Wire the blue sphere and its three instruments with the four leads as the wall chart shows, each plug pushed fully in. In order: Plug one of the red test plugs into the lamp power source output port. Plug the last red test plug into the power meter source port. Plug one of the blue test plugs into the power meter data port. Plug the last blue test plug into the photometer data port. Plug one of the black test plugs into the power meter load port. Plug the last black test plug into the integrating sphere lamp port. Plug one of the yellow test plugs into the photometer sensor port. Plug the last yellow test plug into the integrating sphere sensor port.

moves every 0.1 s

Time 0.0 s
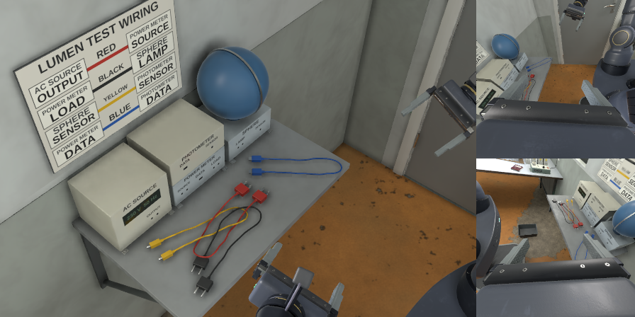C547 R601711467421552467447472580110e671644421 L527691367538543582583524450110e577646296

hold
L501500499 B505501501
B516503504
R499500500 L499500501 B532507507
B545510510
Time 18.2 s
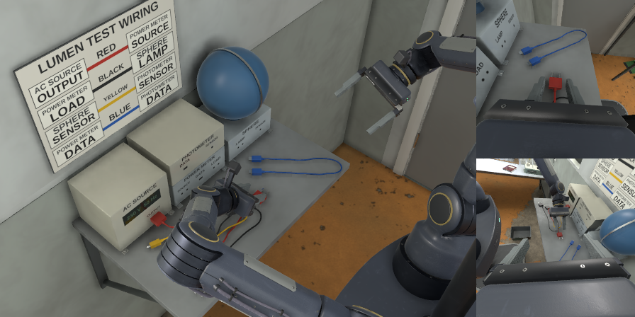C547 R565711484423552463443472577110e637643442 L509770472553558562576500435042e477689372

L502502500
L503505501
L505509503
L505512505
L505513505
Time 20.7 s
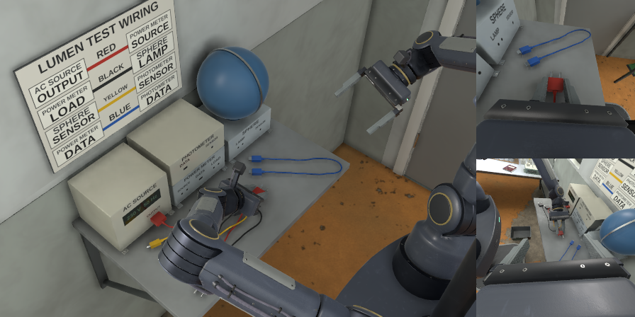C547 R565711484423552462443472577110e637644442 L511772475550558564579500439031e477690375

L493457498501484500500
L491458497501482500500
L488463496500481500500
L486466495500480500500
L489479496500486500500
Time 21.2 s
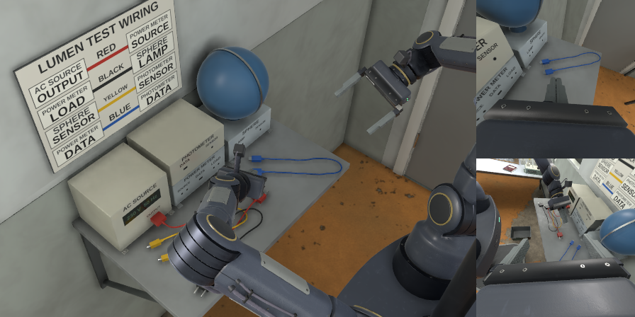C547 R565711484423552462443472577110e637644442 L506751474527557577594500467000e485673364

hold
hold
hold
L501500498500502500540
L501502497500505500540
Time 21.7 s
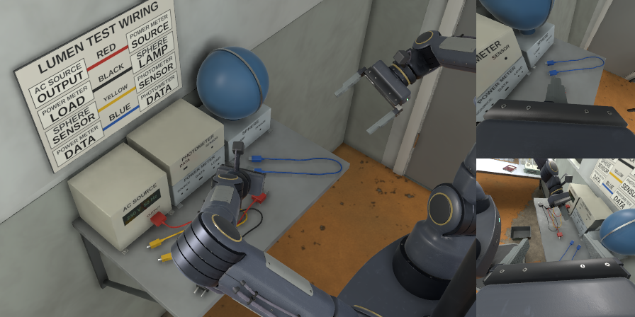C547 R565711484423552462443472577110e637644442 L505750473524557578596500471000e486671363

L501507496500509500540
L502513494500512500540
L504521493500514500540
L505527494500516500531
L506530496500515500500
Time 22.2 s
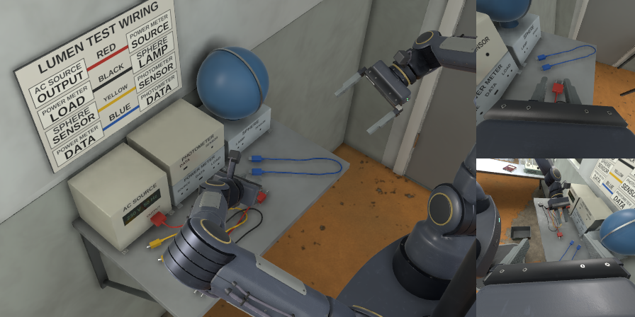C547 R565711484423552463443472577110e637644442 L506758471540558571587500451040e481678366

L507529499501513500500
L506523501501509500500
L505518502500505500500
L504510501
L503505501500501500500
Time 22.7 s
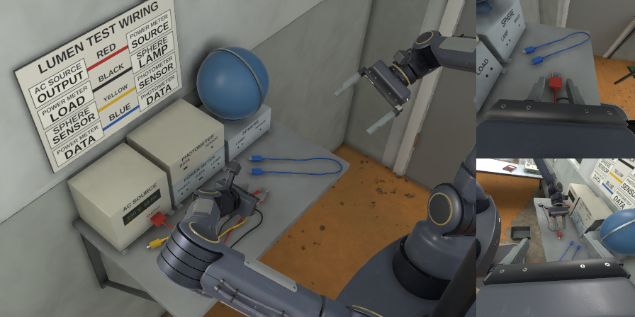C547 R565711484423552463443472577110e637643442 L509769471550557565579500439042e477688371

hold
hold
hold
L503503501500499501500
L505509504499499501500
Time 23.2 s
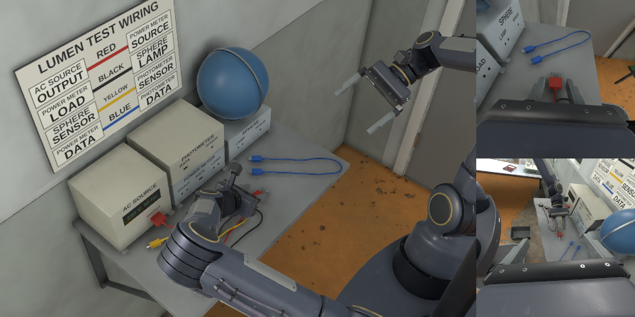C547 R565711484423552463443472577110e637643442 L510771472550558565579500439042e477688372

L507514506499499501500
L506516507
L505513505
L503508503
hold
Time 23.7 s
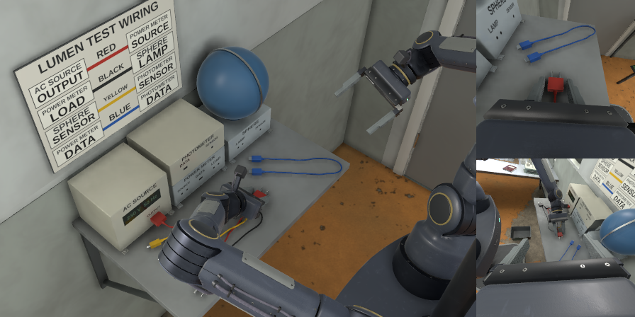C547 R565711484423552462443472577110e637643442 L512777475549558565580500440042e477693376

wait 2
L501500499500500500460
L501500499500500500460
L501499499500500500460
L500499499
L500499499500500500468
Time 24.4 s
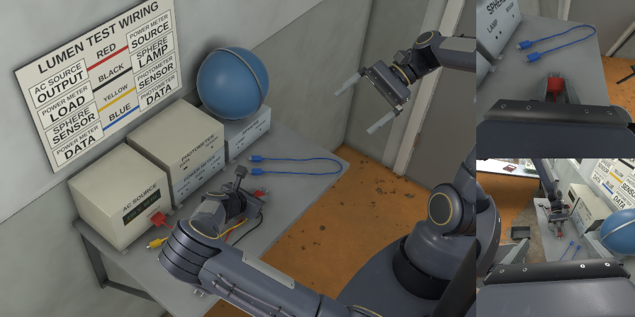C547 R565711484423552462443472577110e637643442 L512777475549558565580500440031e477693377

hold
hold
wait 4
L500493499500499500500
L499485499500497500500
L498472499500493500500
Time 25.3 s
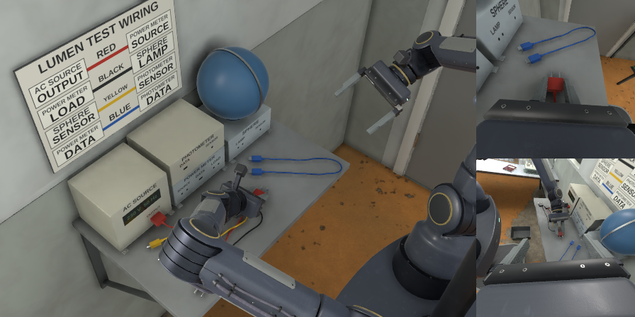C547 R565711484423552462443472577110e637643442 L511775475548559566581500441031e477691376

L496462499500489500500
L493456498501485500500
L490457497501483500500
L487462495501481500500
L486466495501481500500
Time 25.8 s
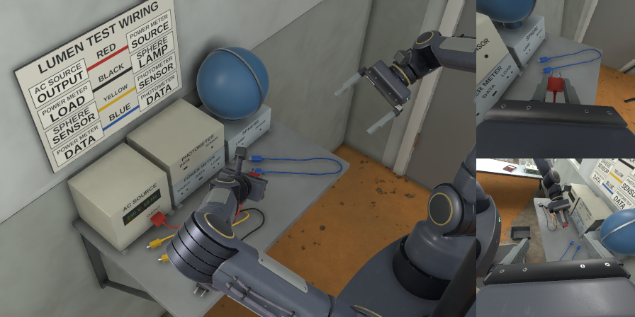C547 R565711484423552462443472577110e637644442 L507755474529558576593500464031e484675367

L484472493500481500500
L483476493500481500500
L481481492500481501500
L481486491501481501500
L480491491501481500500
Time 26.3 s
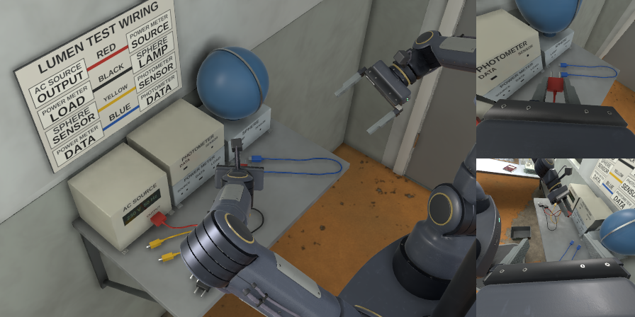C547 R565711484423552462443472577110e637644442 L498744471501558582600501498031e490665359

L479496491501481500500e502497496
L478501491500481500500e501499500
L479504491500481500500e498503503
L478510491500480500500e493508506
L479514492501480501500e491512511
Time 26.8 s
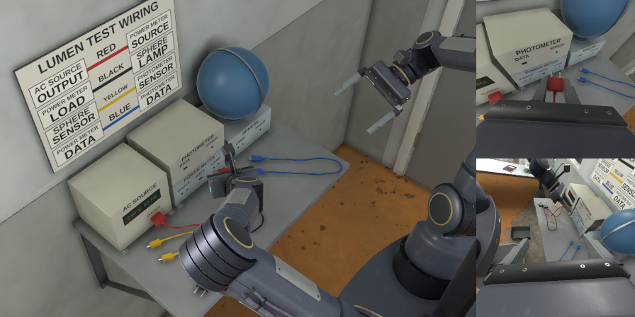C547 R565711484423552462443472577110e637643442 L487745467474557578595500531031e489666358

L480518493501480501500e489516515
L481521493500481500500
L481526494500481500500
L482530495500481500500
L485532497501482501500
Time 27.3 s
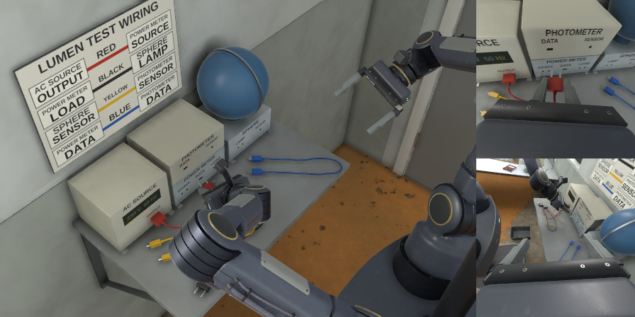C547 R565711484423552463443472577110e637644442 L477757464449557565579500562031e484676368

L487532499501484501500
L489529500500489500500
L491523502500493500500
L492514504
L492508506500499500500
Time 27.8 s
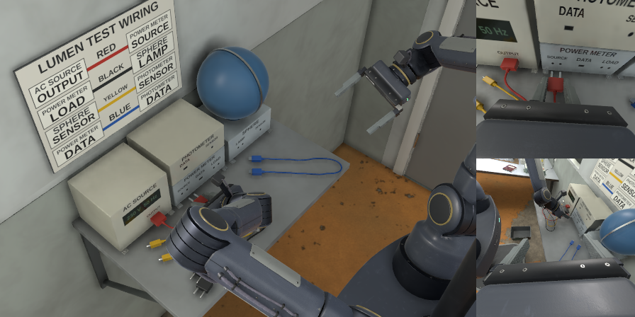C547 R565711484423552463443472577110e637644442 L471771465438556555566500575031e480688379

L493502506
L494500505
L496499503
L498499501
hold
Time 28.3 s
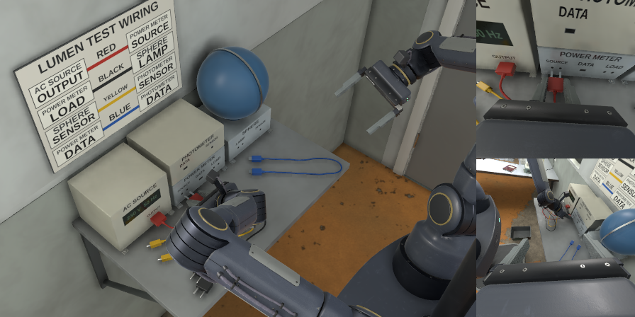C547 R565711484423552463443472577110e637644442 L468771468438556555566500575031e480689380

hold
L499499500
L497498501
L496498503
L496498504
L495499504
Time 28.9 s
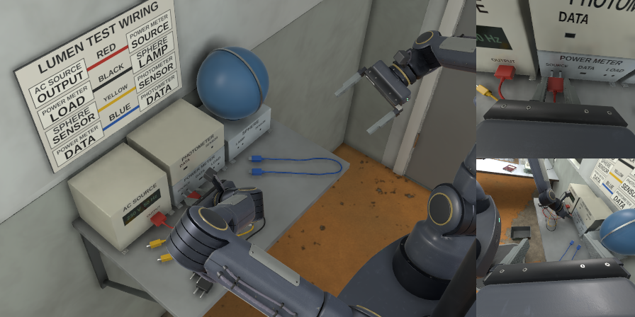C547 R565711484423552462443472577110e637644442 L466771469438556555566500575031e480689380

L494500504501500501500
L493500505
L493499505501500501500
L491499506501500502500
L492500506502500502500
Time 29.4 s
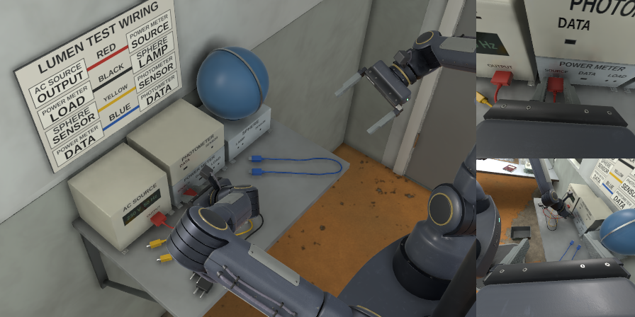C547 R565711484423552463443472577110e637644442 L464771471437555555566500575031e480690381

L492499506
L491499507
L491499506499500499500
L494499504498500498500
L497499501
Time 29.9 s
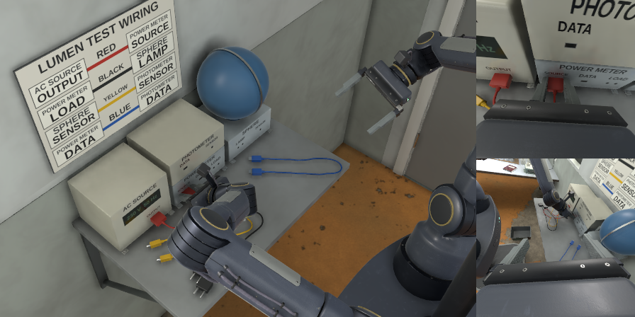C547 R565711484423552463443472577110e637644442 L463771472438557555566500575031e480690381

L501498498
L502498498501500501500
hold
hold
L501498498
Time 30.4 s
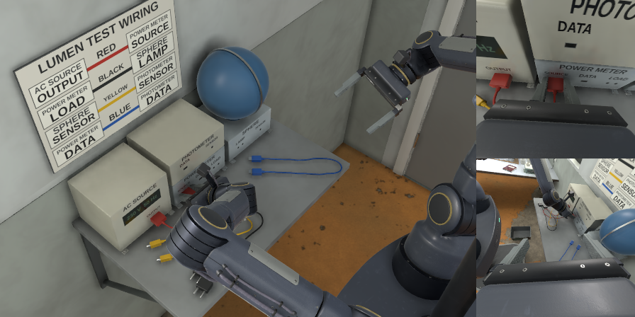C547 R565711484423552462443472577110e637644442 L463771472438556555566500575031e480690381

L501498498501500500514
R501500499499502500500
R503502501498505500500
R507507504497510499500
R511513507496514498500
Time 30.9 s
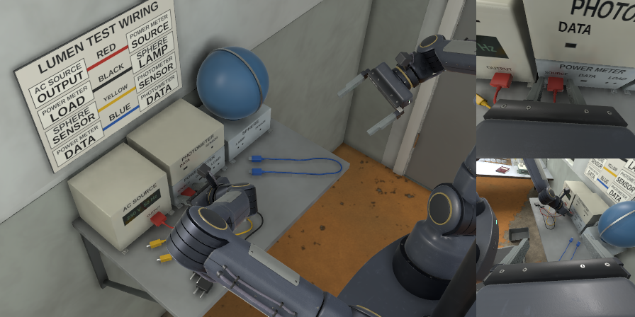C547 R566713485420551468451475583110e637643441 L463771472438556555566499575045e480690381

R516521511496517498500
R522528514495518498500 L501499499
R527535518495518499500 L503495498
R530537519495517499500 L508490498499498500500
R532539519495517498500 L516483499499494500500
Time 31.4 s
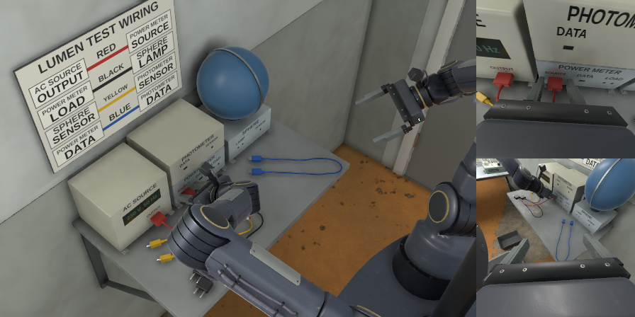C547 R579729494415551490479484596110e636644444 L465768472437556554565500576045e481688381

R533540520495517498500 L527478502500491500500
R533540520495517498500 L536477507500488500500
R532539520495518498500 L541481513500485500500
R530536518495518498500 L545487518500484500500
R527532516495518498500 L546493521500484501484
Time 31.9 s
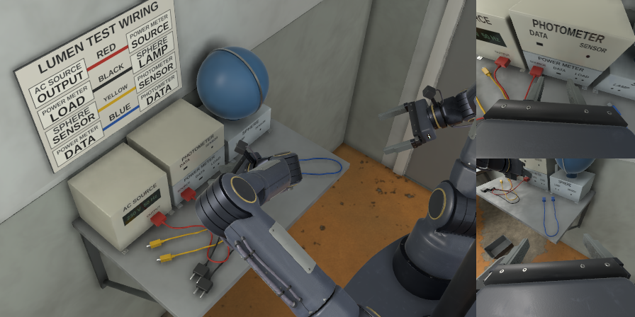C547 R594748504416554509506493600110e636649458 L482760477427556540548500588045e492685395

R521525512495517498500 L546498523500485501500
R516518509495516498500 L546501525500485500500
R509510505496512498500 L542506525500485500500
R505504502498508499500 L540509525500485500500
R502501500499504499500 L535513522500485500500
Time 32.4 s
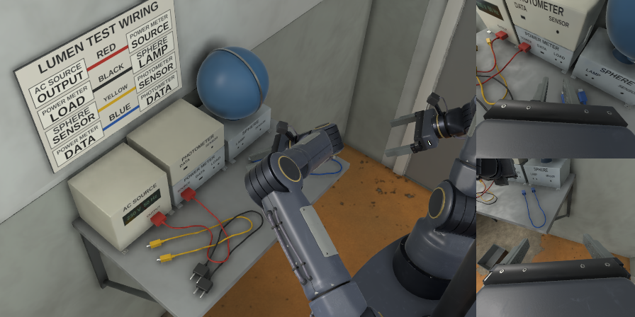C547 R601757508422557525530500595110e637652463 L505762490419556518522501598029e515696419

L528515519501485500500
L518516513501487500500
L510514508501490501500
L503509504500494501500
L500506501
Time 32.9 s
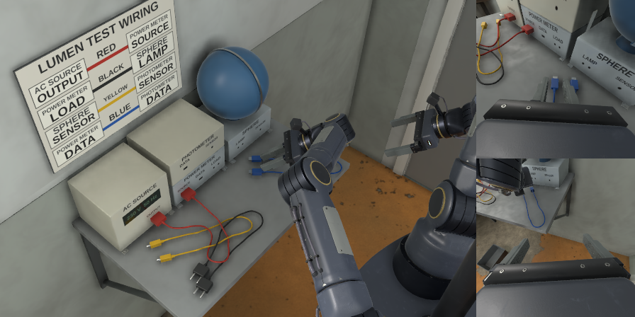C547 R601757509422558525531500595110e637652462 L513769497417556500501501600029e532710428

hold
L499500499501500500500
R500499499
hold
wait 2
R500498498
